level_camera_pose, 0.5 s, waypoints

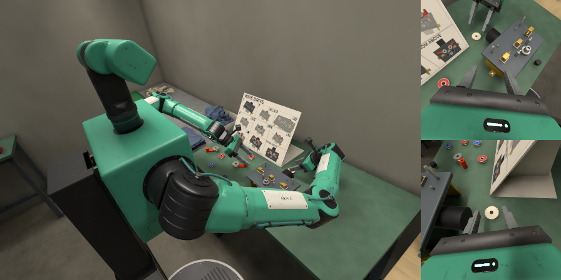R 276 799 847, -56 66 51, 67 0 74, 51. L 55 720 858, 64 72 -25, -37 1 -93, 63. Base. Camera 851, -10 56 82, 98 18 0
R569700462444566551567500574051 L514680465564572475463501407063 B500500500

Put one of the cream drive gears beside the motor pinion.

L496690508570570484478501403063
